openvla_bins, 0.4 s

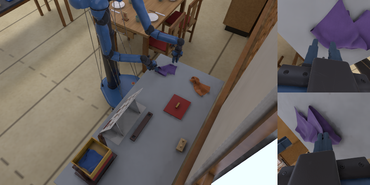R 184 -227 1972, 63 34 70, -75 50 43, 2. L 361 -311 1995, -10 68 73, -94 16 -29, 28. Base. Camera 1531, 0 -58 -82

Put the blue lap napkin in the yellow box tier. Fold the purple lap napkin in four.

128 128 128 128 128 128 0 128 141 119 130 168 170 76 128 128 128
